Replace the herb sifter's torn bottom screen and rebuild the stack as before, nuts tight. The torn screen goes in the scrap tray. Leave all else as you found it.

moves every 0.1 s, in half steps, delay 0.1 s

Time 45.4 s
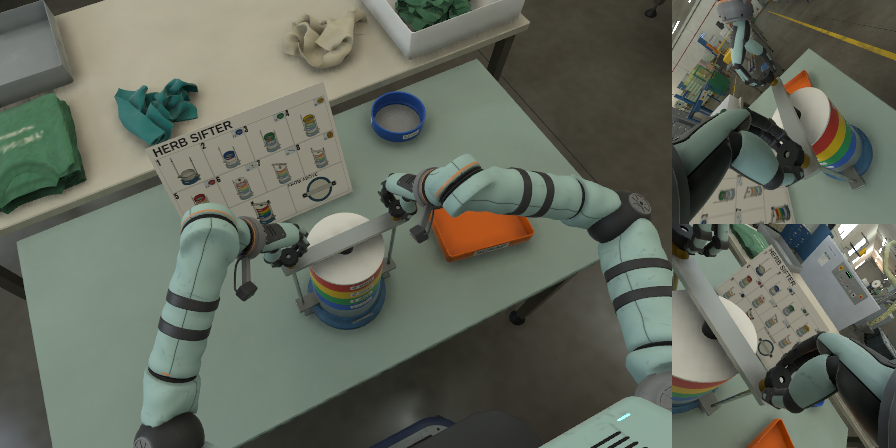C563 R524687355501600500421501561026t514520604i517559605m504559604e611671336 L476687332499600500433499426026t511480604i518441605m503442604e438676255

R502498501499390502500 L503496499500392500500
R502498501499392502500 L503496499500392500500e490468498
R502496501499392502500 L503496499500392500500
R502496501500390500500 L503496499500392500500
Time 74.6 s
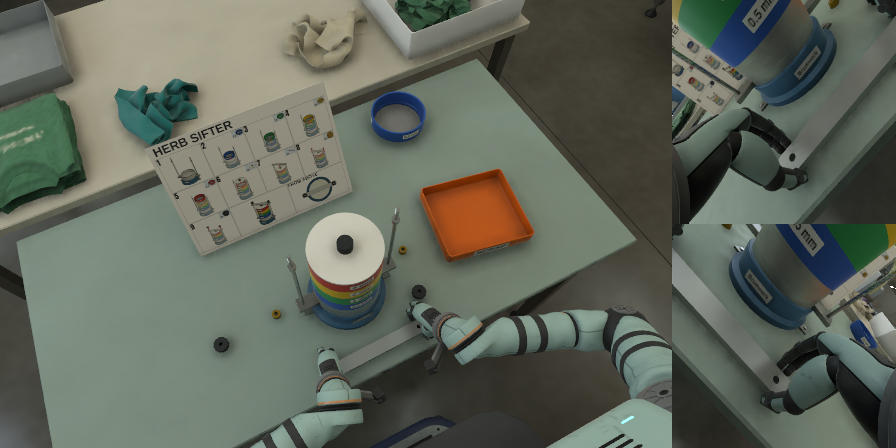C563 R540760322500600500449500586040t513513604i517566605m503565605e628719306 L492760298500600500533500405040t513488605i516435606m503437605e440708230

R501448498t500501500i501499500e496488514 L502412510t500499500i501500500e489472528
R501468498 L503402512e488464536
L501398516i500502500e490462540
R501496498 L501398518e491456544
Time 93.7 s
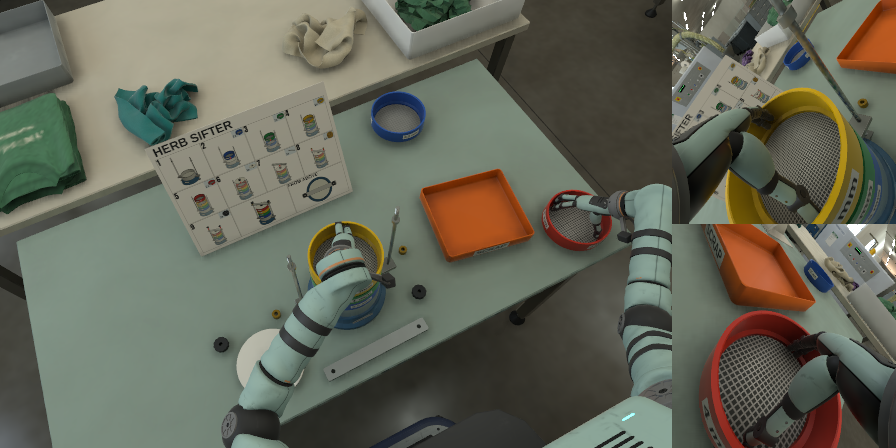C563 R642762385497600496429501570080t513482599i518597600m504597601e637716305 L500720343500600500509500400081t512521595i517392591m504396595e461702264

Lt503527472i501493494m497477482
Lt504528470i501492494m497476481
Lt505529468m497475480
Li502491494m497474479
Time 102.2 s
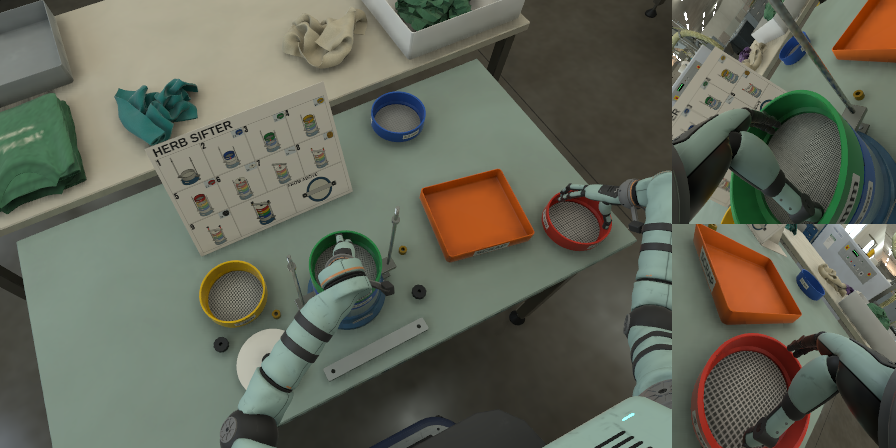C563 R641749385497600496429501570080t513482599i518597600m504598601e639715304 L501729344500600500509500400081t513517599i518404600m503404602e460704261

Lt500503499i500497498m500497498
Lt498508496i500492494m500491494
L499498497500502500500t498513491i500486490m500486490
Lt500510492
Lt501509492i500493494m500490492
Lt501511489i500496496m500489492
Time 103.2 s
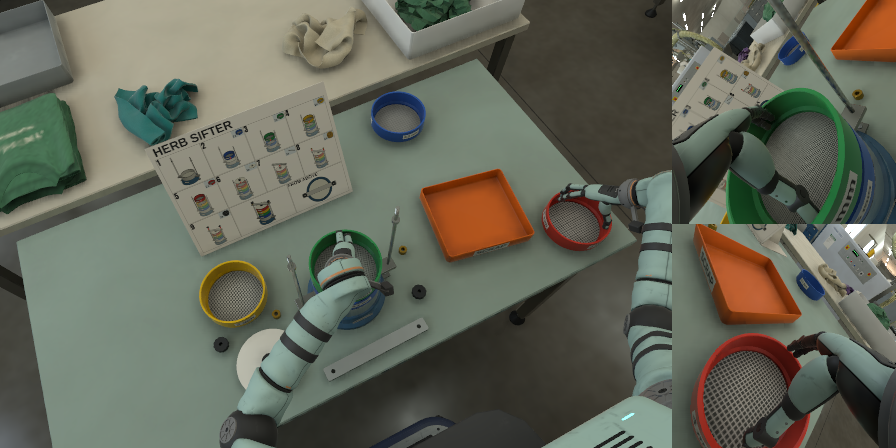C563 R641749385497600496429501570080t513482599i518597600m504598601e639715304 L500729344500600500508500400081t512521595i518392591m504397594e460704261

L499462497t502520482i500494496m499482489
L499452497t503521480m499481488
L500452496t503523478i499493495m499480486
L499458497t504525477m499480486
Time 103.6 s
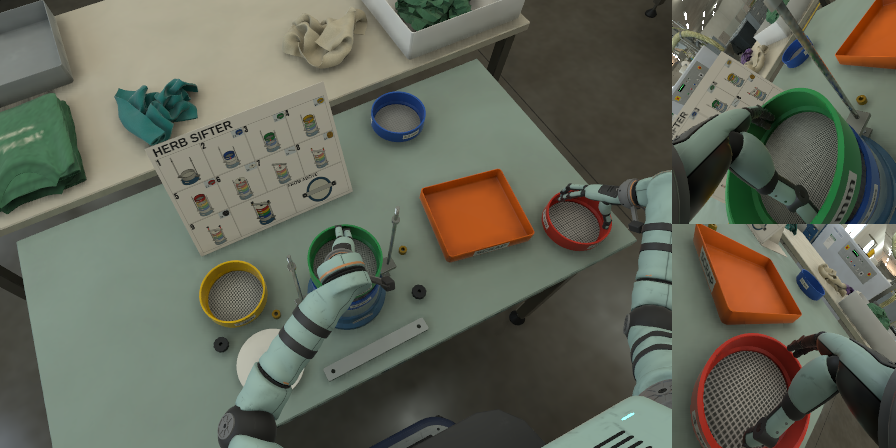C563 R641749385497600496429501570080t513482599i518597600m504598601e639715304 L500722344500600500509500400081t511521595i518392591m504396594e460701263

L499474497t505526474m499479484
Lt505527472i500492494m499478483
Lt506528470m499477483
Lt506529468i500491493m498476481
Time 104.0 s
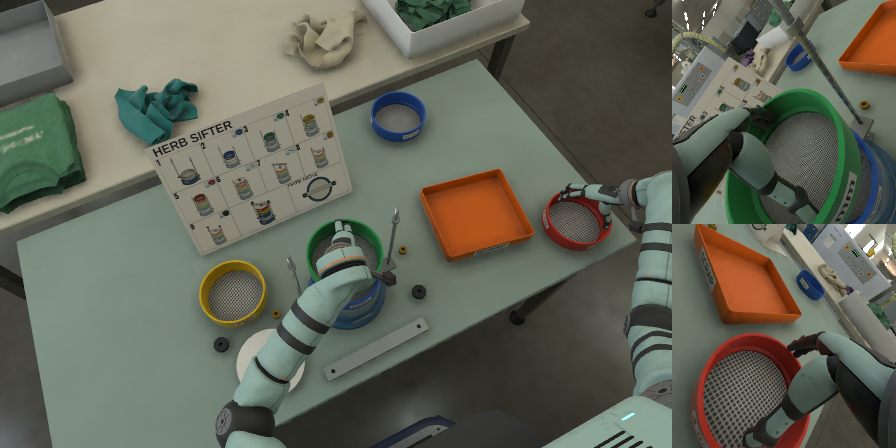C563 R641749385497600496429501570080t513482599i518597600m504598601e639715304 L500717343500600500509500400081t511521596i518392591m504396594e459699265

R496494498t500501500m500499500 L499492497t507529468m498475481
R478482494e486506502 L499472497t508530467i500490492m498474479
R458470491 L499448497501500498500t510530466m499474478
R434458489 L500420496m499474477
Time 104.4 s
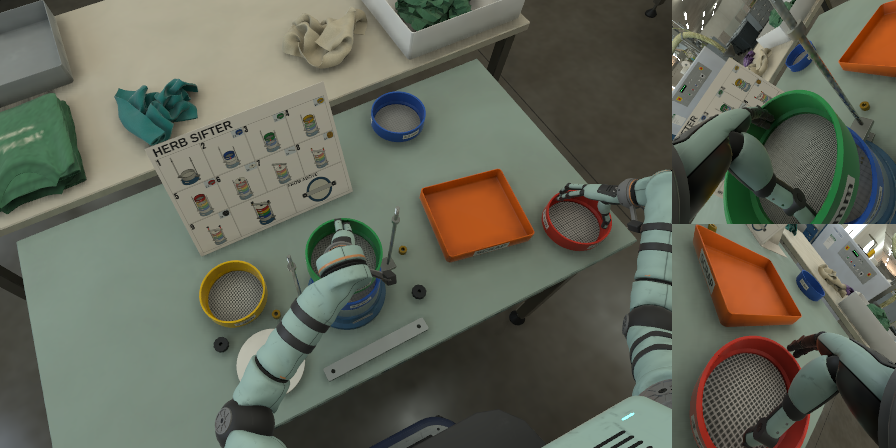C563 R640748385497600496429501570080t513482599i518597600m504597601e638716304 L500715344500600500509500400081t508521596i517392591m503395594e459698265

R416448487 L500400496t509530465i501489491m499473476
R409442486 L498392495t509530465m499473475
R409442486e472508507 L495394491501500498500t512531465i502489490m499473474
R409442486502500501500e470504512 L480400482t513531465m499473474
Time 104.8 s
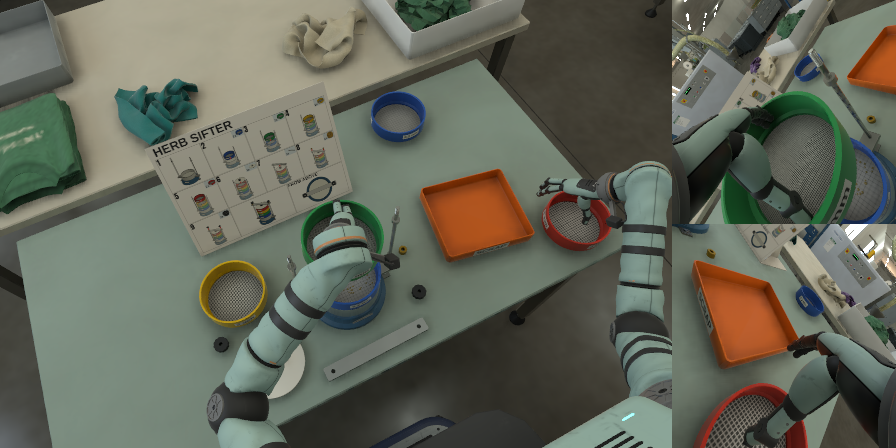C563 R620736382498600496429501570080t513483599i518597600m504597601e632719303 L500693343501600500509500400081t502519596i516392591m503393593e458683272

R407442486e471500515 L461410471t514532466i503489491
R407440486e473494520 L440432454499500497500i503489491m500474475
R408442484e471492524 L422456444t513533465i504489491
R407444481e468490525 L415478441
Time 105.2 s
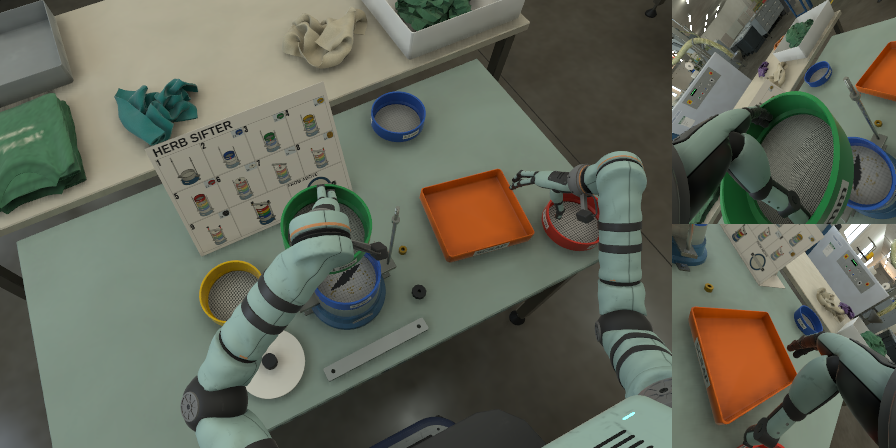C563 R600724380498600497429501570080t513483599i518597600m504597601e626719307 L490676336502600500509500400081t502518596i516390590m503391592e447675267

R408448479e468488527 L413492440t511533465
R409450478500500500500e466488526 L411504439t511533465i504490491
R408452475e461486526 L411512439499500497500t512533465
R407454472e460484525 L413516440
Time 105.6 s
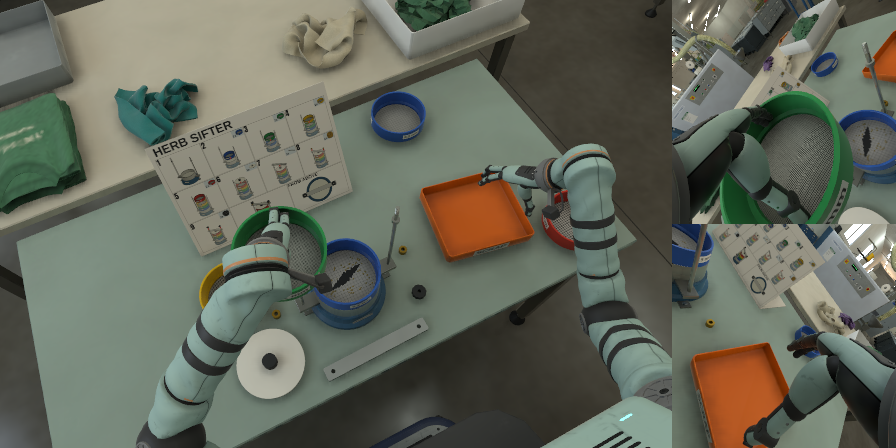C563 R579714376499600497429501571080t513483599i518597600m504597601e618716312 L471676323503600501509500400081t501517596i517390590m504390592e435679251

R408454470502498501500e457482526 L414520438t513533465i504490491
R408456466e453482525 L416526439498498499500
R410460465e450480523 L419532442
R409462464e446478521 L420540445t513533465
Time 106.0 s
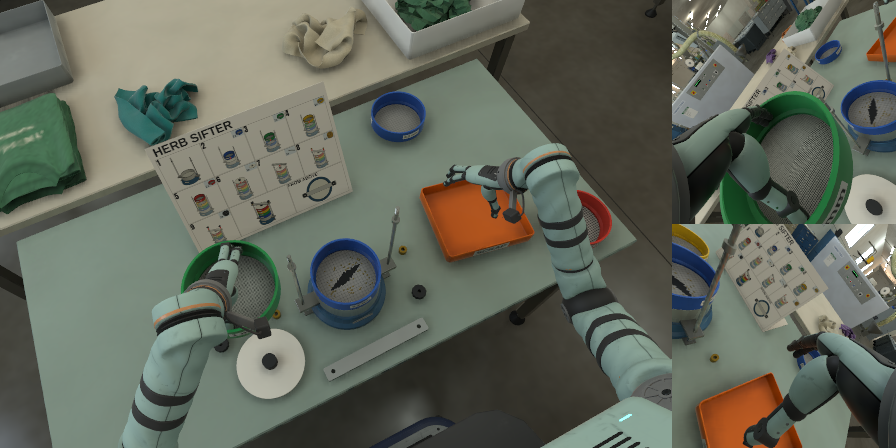C563 R561705370499600498429501570080t513483599i518597600m504597601e611713316 L455680312505600501509500400081t501517596i517390589m504390592e431684238

R409464462e442478520 L423548447500500500500i505490492m498476476
R408466460500500500500e438478515 L429558449t513533465
R409470458e436476510 L433566454498500499500e522562448
R410476456502500501500e435480503 L439574456t513534465i505490491e531564457
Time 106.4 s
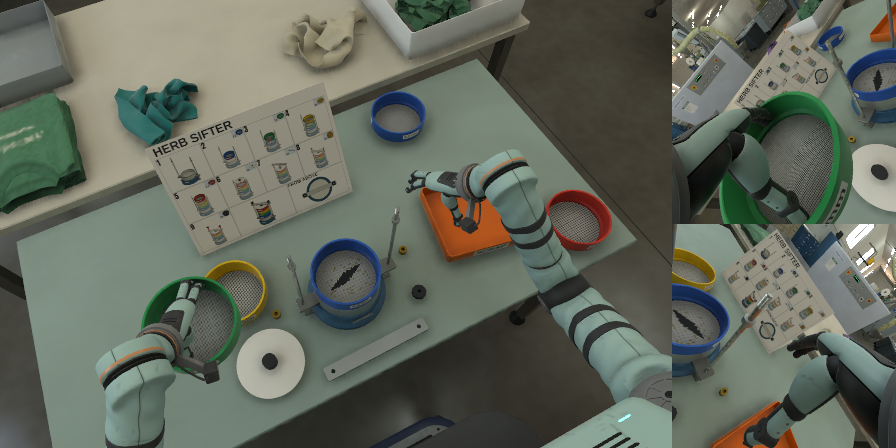C563 R538697361500600498429501570080t513483599i518597600m504597601e595706321 L436692299506600501509501400081t501517596i517390590m504390592e432699220

R409484453e434484496 L448580460e537564462
R409498453e434490489 L454586466t513533465e543562469
R412512457e453490491 L461592471498498499500i506490491m497477476e547560475
R421536461e474496494 L470596475t513533465e550556482
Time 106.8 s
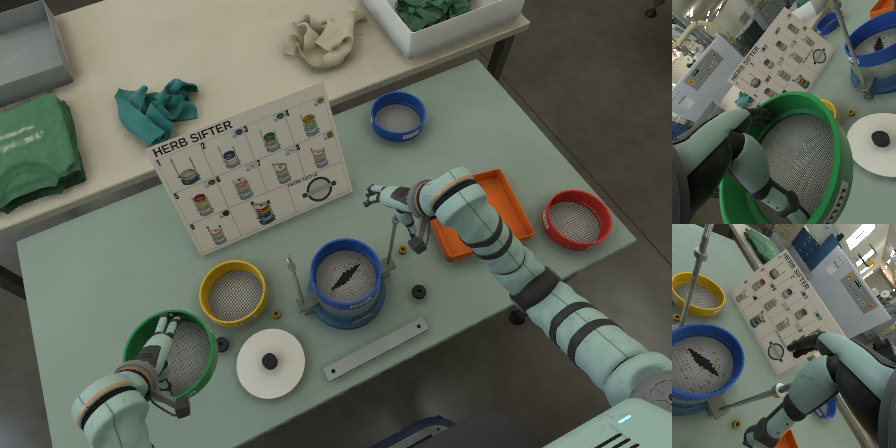C563 R516696351500600499429501570080t513483599i518597600m504597601e582703320 L424711291507600501509500400081t501517596i517390590m504390592e441713213

R432558466502500501500e484510486 L474598479e551552486
R450578475e504514491 L482600483499500502500t513533465e551548491
R466592482e516522490 L485602484500500500500i506490491e550542492
R481598489e520532481 L490602489t513533465e548536496
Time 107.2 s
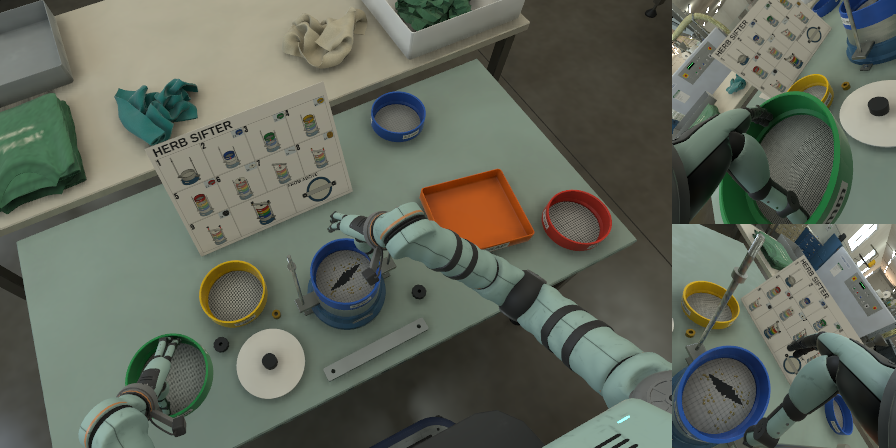C563 R502711344501600500429501571080t513483599i518597600m504597601e581706318 L419733287508600501509500400081t501517596i517390590m504390592e452723210

R491598491 L495602491m496477477e544530501
R499584497 L497594492t513533465e537524502
R504568500 L500580496500500500500e529518505
R504554500 L502558496t513533465i507490490
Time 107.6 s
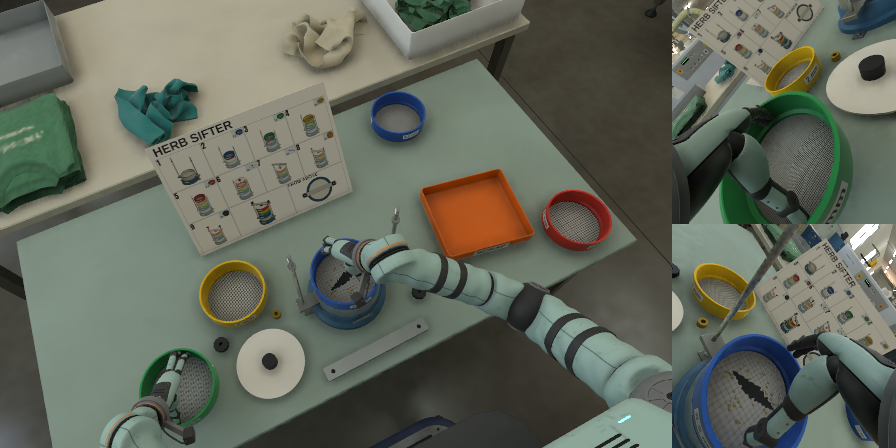C563 R499729343500600500429501570080t513483599i518597600m504597601e584711314 L417752286509600501509500400081t501517596i517390590m504390592e459728210

R504542500 L502536496
R504522500 L504516497t513533465
Li507490491
Lt513533465m495476476
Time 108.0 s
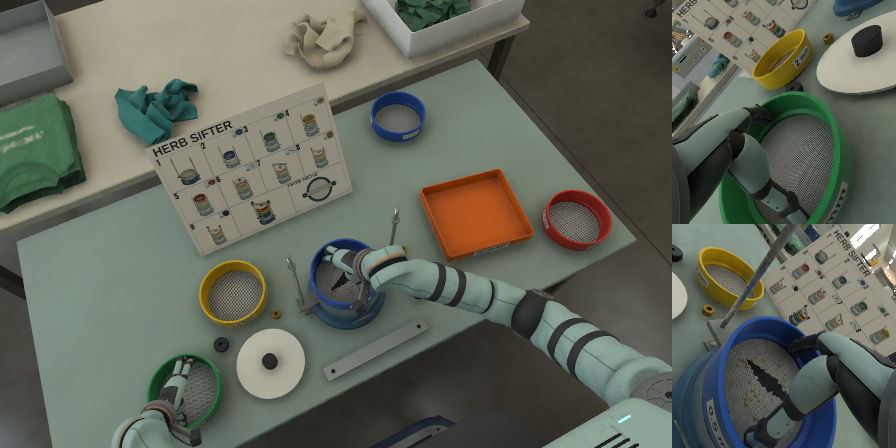C563 R500738343500600500429500570080t513483599i518597600m504597601e587714312 L417761286509600501509500400081t500518596i518390589m504391592e462729210

Lt513533465
Lt513533465
Lt513533465
R503498499 Lt513533465
R504498500 Lt513533465i507490492
Lt513533465
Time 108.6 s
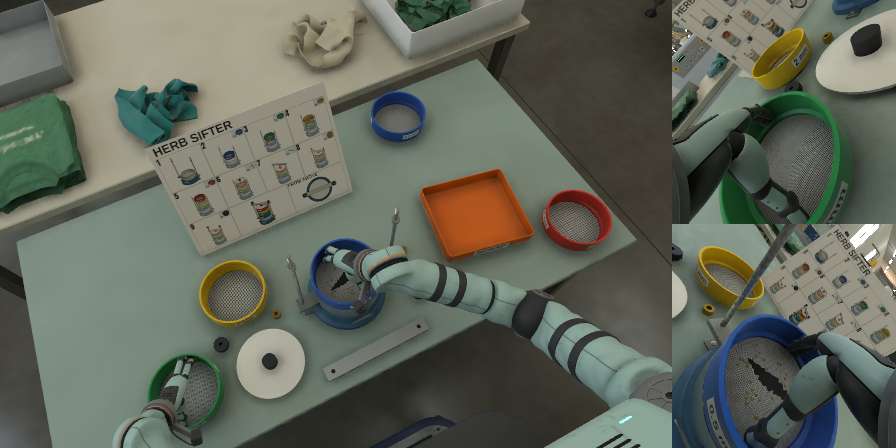C563 R500739343500600500429500570080t513483599i518597600m504597601e587714312 L417761286509600500509500400081t500518596i518390589m504391592e462729210

Lt513533465
Lt513533465m494476476
Lt513533465
Rt500495497i500505496m500506496 L501500498t512516493i502502503m498497499
Rt499489493i500511491m500511492 L498500499t512504501i501510508m499508507
R503496499500502500500t500487490i500513489m500513490 L497500501t510501502i501512509m500510508
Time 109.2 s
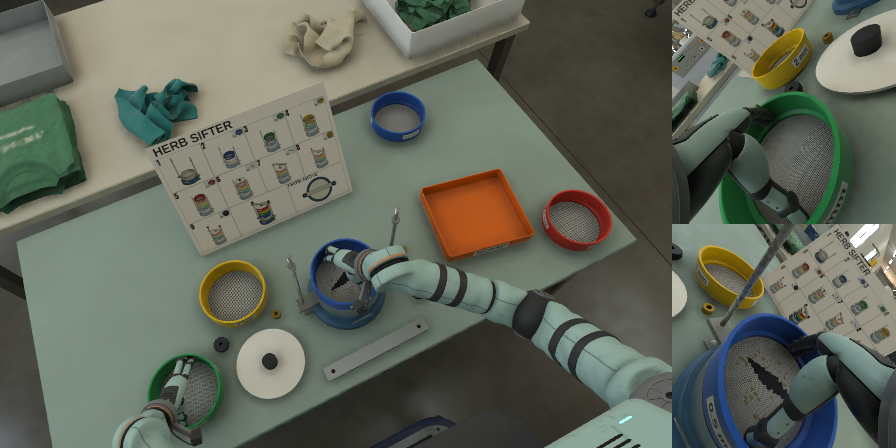C563 R500739343500600500429500570080t513482599i518597600m504597601e587714312 L417761286509600500509499400081t502518597i517390590m504391593e461729210

Ri500510492 L497502501t505496503i499505503m500501500
Rt501490491m500511493 L496500503t503477507i499515505m500508501
Rt501488489m499512492 L496496503t504454506i499529506m500516502
R503496499t501486488i499504497m499514492 L497496501t505450502i499533506m500518504
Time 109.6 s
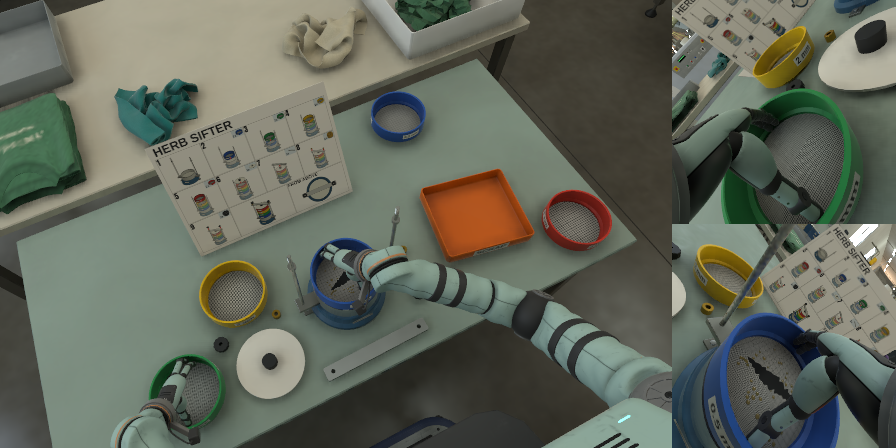C563 R500739343500600499430500571080t512479596i518607592m504602595e587715312 L415762287509600501509500400081t512509603i518405599m504401598e461729212

Rt501484486m499515491 L500496500t504458496i499527503m500515503
Rt502483485i499505497m499517490 Lt499536492i501480497m500491501
Rt502481483i500505496m499518488 Lt497549493m500487500
Rt502480482i500506496m499519488 Lt497547494
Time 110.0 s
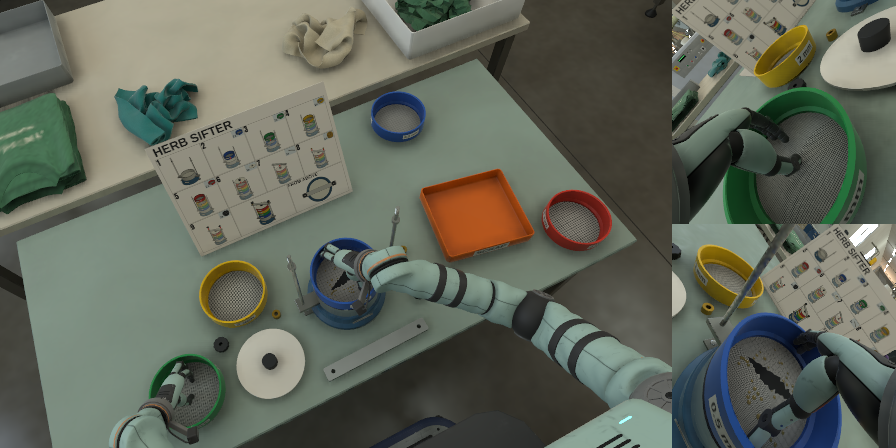C563 R500739343500600499430500571080t512479595i518607592m504603595e587715312 L415762287509600501509500400056t515484606i517421605m503411602e460729212

Rt502478480i500506495m499520486 Lt498522492
R503490499t502477478i500507495m498521485 L503484499t499506498
R503482499t503476476i500507494m498522484 L503460499t501501500
R503470499t503474474i500508494m498523483 L503446499t500499501
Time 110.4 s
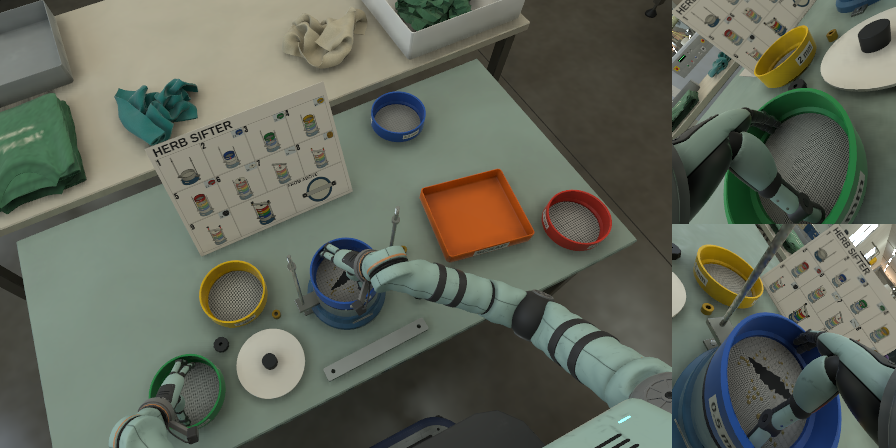C563 R500738343500600499430500571080t512479595i518608591m504603595e587714312 L415761287509600501509500400081t513519598i518404600m503403601e460729212

R503456499t504473472m498524482 L503442499
R503452499t505472470i500508494m498524481 L503454499e489492506
R503454499t506470468i500509493m498525479 L503476499
R503466499t507470467m498525478
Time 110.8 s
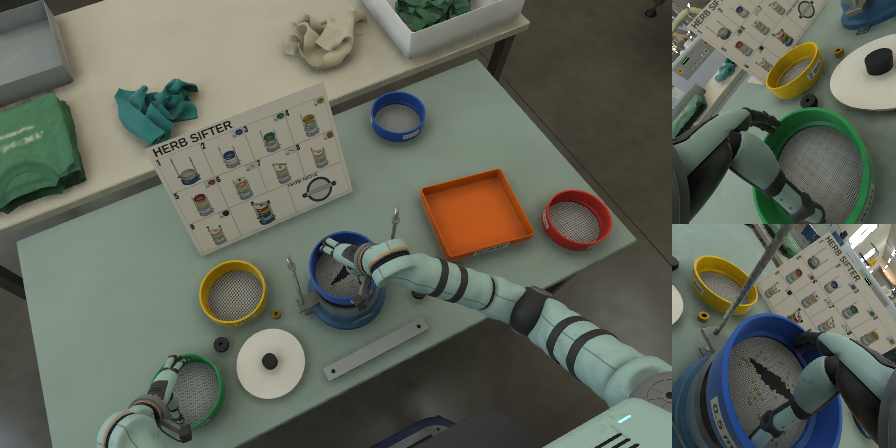C563 R500731343500600499430500571080t510479596i517608591m504605595e585712314 L415750287509600501509500400081t513518599i518404600m504403601e457727211

Rm498526477
Rt506470465i501509492m498526476
Rt507469465i502510492m499527476
Rt509469465m499527475
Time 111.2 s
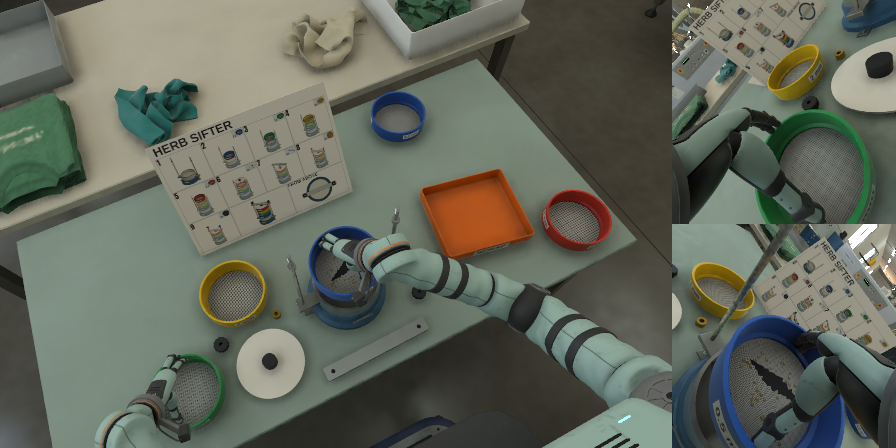C563 R500727343500600499430500571080t506480596i516608591m503606594e584711314 L415750287509600501509500400081t513518599i518404600m504403601e457726211

Rt511469466i503510492m499527475
hold
Rt512468465m499526475 L504496500
Rt513468466i504510492
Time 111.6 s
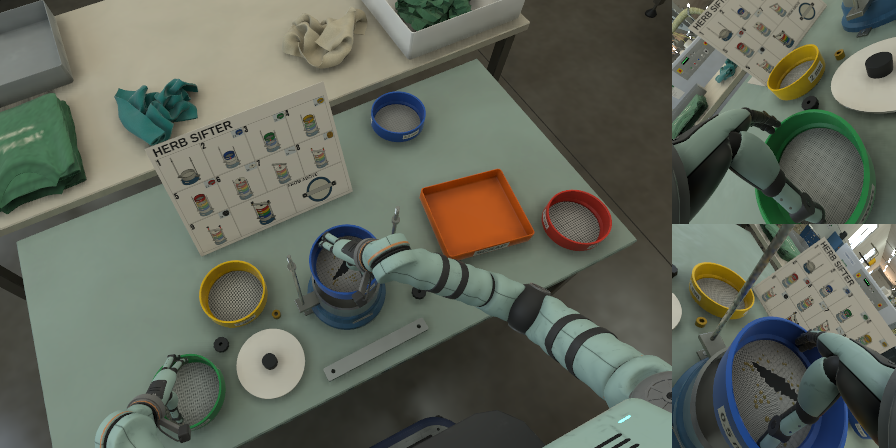C563 R500727343500600499430500571080t500481596i516609590m503608593e584711314 L415750287509600501509500400081t513518599i518404600m504403601e457726211

hold
Ri505510491
Rt513467465
R503490499t513467465
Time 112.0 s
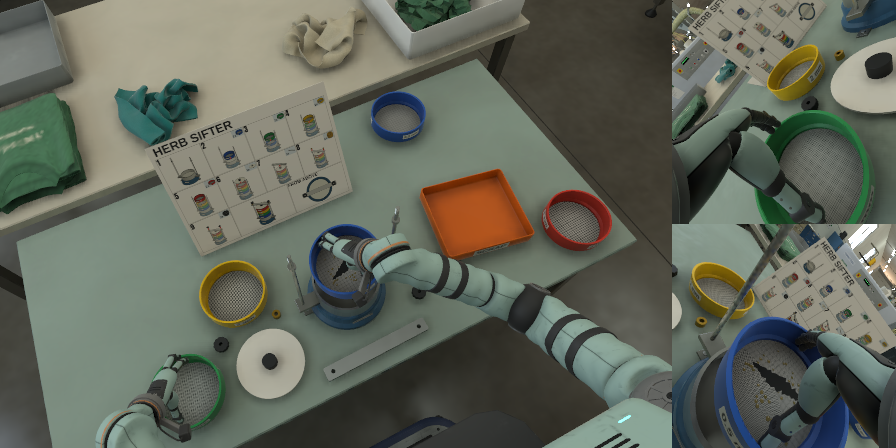C563 R500727343500600499430500571080t500482596i516610590m504609592e584711314 L415750287509600501509500400081t513518599i518404600m504403601e457726211

R504470497t513467465
R502446496t513467465i505510492m499525475
R501418494t513467465
R501398489t513467465m498526475e477448531
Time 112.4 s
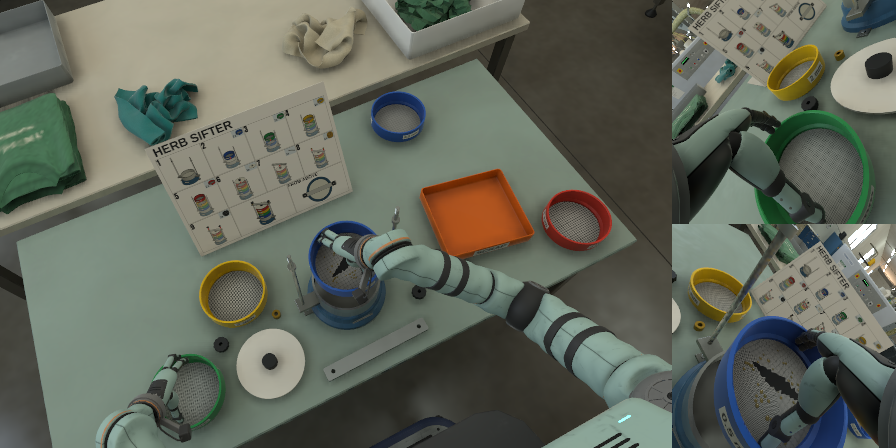C563 R500719343500600499430500571080t500482596i517610589m504609592e581708316 L415750287509600501509500400081t513518599i518404600m504403601e457726211

R500392487499500502500t513467465i505510492e481432542
R501388487t513467465i506510492
R507388490t513466465i506509492
R517392492
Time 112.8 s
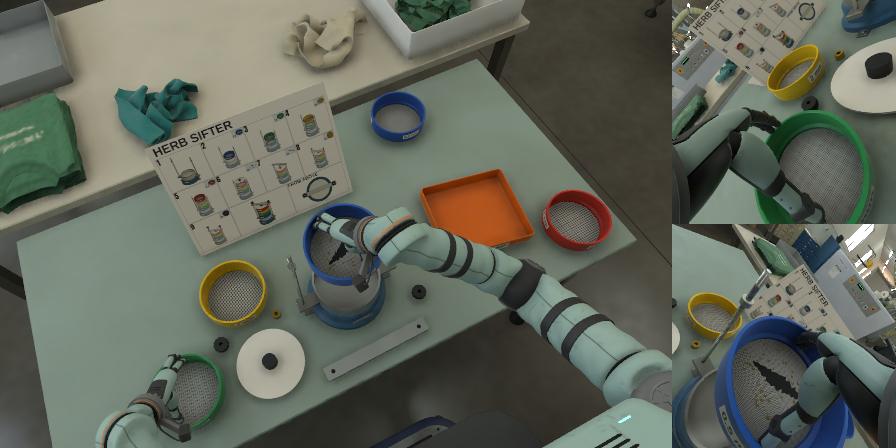C563 R499699341499600499430500571080t501483597i517611590m504611592e577697322 L415750287509600501509500400081t513518599i518404600m504403601e457726211

R541406510t513466465m497523476
R566424529497498501500
R585450544t513466465e566466537
R595468551m496523476e584476533
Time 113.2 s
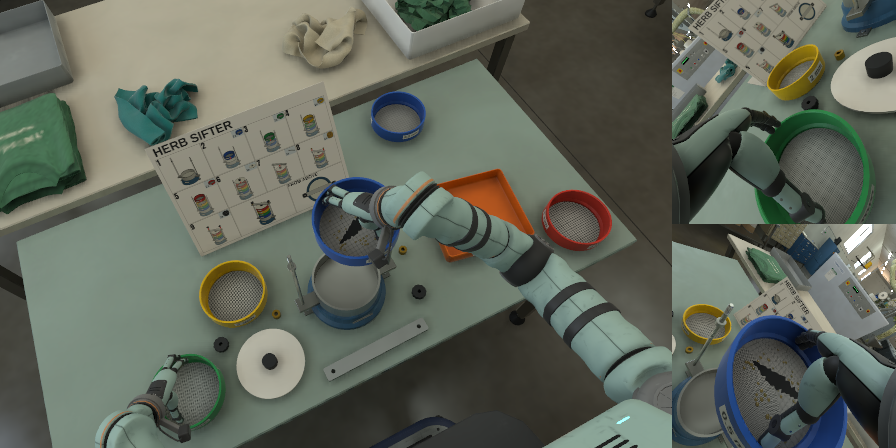C563 R509678344498600498429500570080t501483597i517611589m505611592e584684331 L415750287509600501509500400081t513518599i518404600m504403601e457727211

R596482554e581494520
R596492555499500502500t513466464e571510509
R594502555t513466465e564518501
R593506556498502499500i506508493m495523477e560520495
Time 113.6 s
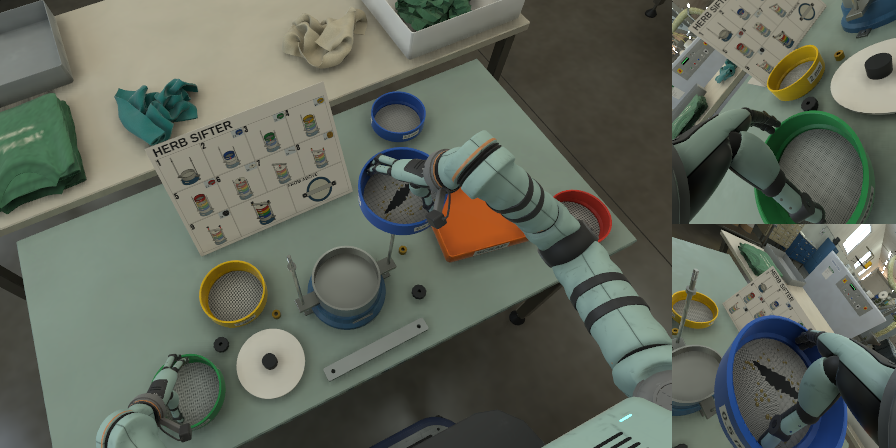C563 R530675357497600498429499570080t501483597i517611589m504610592e600685333 L415750287509600501509500400081t513518599i518404600m504403601e457727211

R593512556t513466465e553524491
R592520554500500500500m495522477e547530489
R590530553t513466465e541536484
R585540550500500500500i507508493e532538479
